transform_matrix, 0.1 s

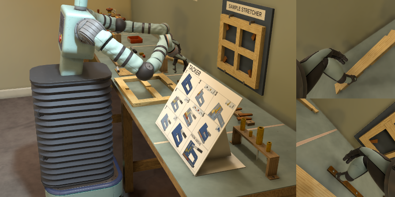R 578 -98 73, 0 1 -100, 100 3 0, 42, tips 13 12 104, 18 66 105, 3 67 105. L 711 333 50, 0 0 -100, -95 -30 0, 49, tips 13 -9 104, 18 -70 105, 3 -70 105. Base. Camera -158 -1918 693, 27 89 -37, 96 -29 0
right matrix: -0.027 1.000 0.000 0.578 1.000 0.027 0.015 -0.098 0.015 0.001 -1.000 0.073; gripper: 0.042; thumb: 0.013 0.012 0.104; index: 0.018 0.066 0.105; middle: 0.003 0.067 0.105
left matrix: 0.304 -0.953 0.000 0.711 -0.953 -0.304 0.003 0.333 -0.003 -0.001 -1.000 0.050; gripper: 0.049; thumb: 0.013 -0.009 0.104; index: 0.018 -0.070 0.105; middle: 0.003 -0.070 0.105
base: 0.000 0.000 0.000

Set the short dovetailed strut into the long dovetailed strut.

right matrix: -0.027 1.000 -0.001 0.578 1.000 0.027 0.015 -0.098 0.015 0.000 -1.000 0.073
left matrix: 0.305 -0.952 0.006 0.711 -0.952 -0.305 -0.005 0.332 0.006 -0.005 -1.000 0.030
